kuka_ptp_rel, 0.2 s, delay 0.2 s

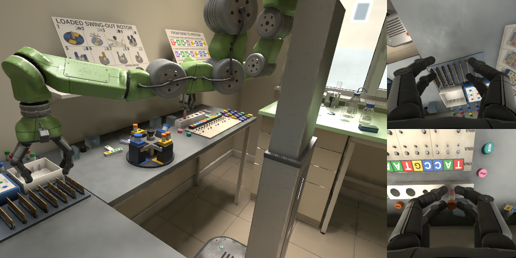R joints 14 13 41 46 43 -123 -61, 569 -316 128, 0 0 -100, 0 100 0, 11, tips 19 -14 146, 18 13 146, -18 17 147, -18 -17 147. L joints 57 1 73 26 43 -124 -122, 342 603 185, -1 0 -100, 31 95 0, 63, tips 18 39 146, 18 -40 146, -18 -40 147, -18 39 146. Torso joints 814. Base. Camera -255 838 527, 52 -78 -35, -82 -58 7

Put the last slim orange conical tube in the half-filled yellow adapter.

R: PTP_REL {A1 -0.01, A2 -0.27, A3 1.65, A4 -0.14, A5 1.18, A6 -1.95, A7 1.19}
R: GRIP(13.6)
R: SET_ring({ring_x 0.0, ring_y 1.3, ring_z -0.5})
L: GRIP(63.2)
